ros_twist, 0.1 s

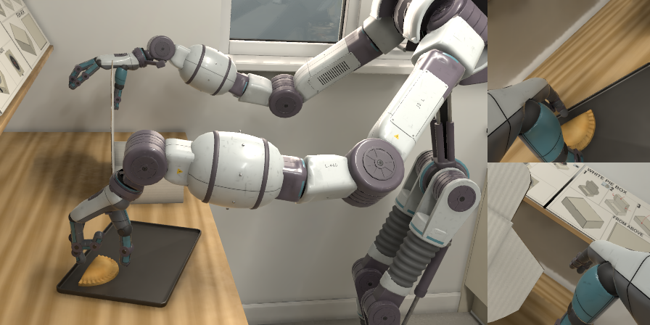R 973 -157 1052, 45 16 -88, 84 27 48, 119, tips 21 -14 152, 30 130 154, 6 130 154. L 802 568 902, -9 1 -100, -99 12 9, 46, tips 21 -12 154, 21 -104 155, 8 -54 93. Base. Camera 567 1622 1507, -4 -94 -34, -100 1 6

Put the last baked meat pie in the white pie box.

right_twist: {linear: {x: 0.000, y: 0.000, z: 0.000}, angular: {x: 0.00, y: 0.00, z: 0.00}}
right_gripper: {position: 0.119}
right_thumb: {thumb_x: 0.000, thumb_y: 0.000, thumb_z: 0.000}
right_index: {index_x: 0.000, index_y: 0.000, index_z: 0.000}
right_middle: {middle_x: 0.000, middle_y: 0.000, middle_z: 0.000}
left_twist: {linear: {x: -0.004, y: 0.003, z: -0.041}, angular: {x: 0.00, y: 0.00, z: 0.00}}
left_gripper: {position: 0.046}
left_thumb: {thumb_x: 0.000, thumb_y: 0.000, thumb_z: 0.000}
left_index: {index_x: 0.000, index_y: 0.000, index_z: 0.000}
left_middle: {middle_x: 0.000, middle_y: 0.000, middle_z: 0.000}
cmd_vel: {linear: {x: 0.000, y: 0.000}, angular: {z: 0.00}}
